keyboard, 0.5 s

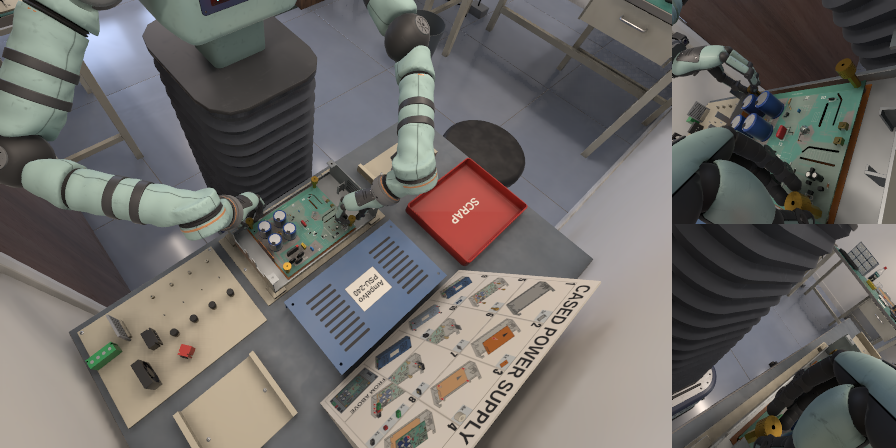R -136 681 371, 0 100 0, 56 0 83, 16, tips 12 24 104, 18 53 105, 3 51 105. L 93 681 389, 1 100 0, 99 -1 17, 15, tips 13 -25 105, 19 -53 105, 4 -52 105. Base. Camera 731, 7 88 48, 100 -8 0

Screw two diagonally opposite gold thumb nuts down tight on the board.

R> s1 q56 z4 index 0 1 0 middle 0 3 0 L> a1 q56 z5 thumb 0 0 -1 index -1 0 -1 middle 0 -2 0
